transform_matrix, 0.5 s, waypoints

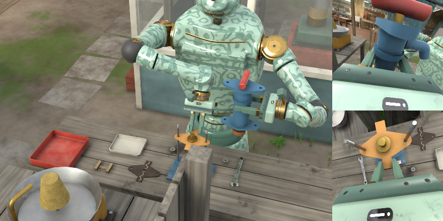R 478 20 186, 49 1 -87, 3 -100 0, 25. L 532 190 395, 1 -100 0, -100 -1 2, 58. Base. Camera 1803 385 1316, -75 -28 -60, -33 94 -2
right matrix: 0.872 0.026 0.489 0.478 0.021 -1.000 0.015 0.020 0.490 -0.002 -0.872 0.186; gripper: 0.025
left matrix: 0.022 -1.000 0.007 0.532 0.004 -0.007 -1.000 0.190 1.000 0.022 0.003 0.395; gripper: 0.058
base: 0.000 0.000 0.000

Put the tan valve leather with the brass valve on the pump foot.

right matrix: 0.870 0.025 0.493 0.477 0.020 -1.000 0.016 0.020 0.493 -0.004 -0.870 0.110; gripper: 0.015
left matrix: 0.023 -1.000 0.007 0.530 0.009 -0.007 -1.000 0.189 1.000 0.024 0.009 0.398; gripper: 0.048
